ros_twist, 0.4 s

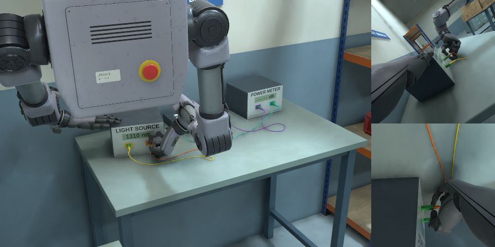R 492 -161 52, 58 79 -18, -41 10 -91, 3, tips 13 34 107, 22 58 109, 5 45 63, -12 43 56, -28 40 52. L 571 9 73, 3 -42 -91, -3 91 -42, 29, tips 56 -104 74, 30 -143 97, 5 -154 102, -20 -144 97, -44 -122 85. Base. Camera -971 153 789, 87 -28 -40, -32 -95 -3

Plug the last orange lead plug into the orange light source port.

right_twist: {linear: {x: 0.012, y: -0.001, z: 0.003}, angular: {x: 0.04, y: -0.15, z: 0.06}}
right_gripper: {position: 0.008}
right_thumb: {thumb_x: 0.005, thumb_y: 0.006, thumb_z: 0.001}
right_index: {index_x: -0.001, index_y: -0.002, index_z: 0.002}
right_middle: {middle_x: 0.000, middle_y: 0.000, middle_z: 0.016}
right_ring: {ring_x: 0.001, ring_y: -0.004, ring_z: 0.015}
right_little: {little_x: 0.001, little_y: -0.003, little_z: 0.012}
left_twist: {linear: {x: 0.000, y: 0.000, z: 0.000}, angular: {x: 0.00, y: 0.00, z: 0.00}}
left_gripper: {position: 0.014}
left_thumb: {thumb_x: 0.000, thumb_y: 0.000, thumb_z: 0.000}
left_index: {index_x: 0.000, index_y: 0.000, index_z: 0.000}
left_middle: {middle_x: 0.000, middle_y: 0.000, middle_z: 0.000}
left_ring: {ring_x: 0.000, ring_y: 0.001, ring_z: 0.003}
left_little: {little_x: 0.000, little_y: 0.000, little_z: 0.000}
cmd_vel: {linear: {x: 0.000, y: 0.000}, angular: {z: 0.000}}
